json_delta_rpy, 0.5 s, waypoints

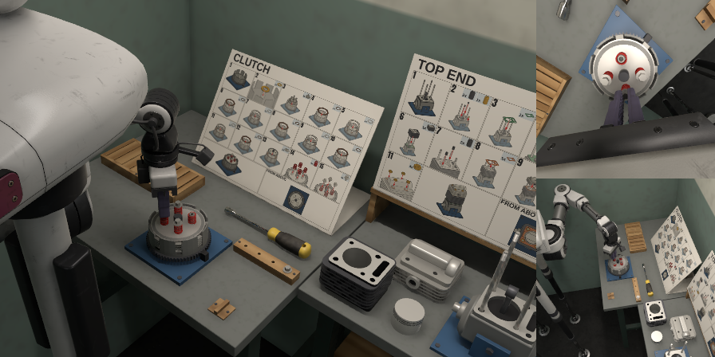R 533 16 906, 0 0 -100, -77 -64 0, 9. Base. Camera -182 -522 1643, 74 33 -59, 45 -89 6

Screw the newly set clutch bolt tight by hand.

{"arm": {"position": {"x": 0.1, "y": 0.7, "z": -4.1}, "rotation": {"roll": 0.3, "pitch": 0.2, "yaw": -68.4}, "grip": 0.00}, "base": {"forward": -0.1, "left": 0.0, "turn_left": 0.0}}
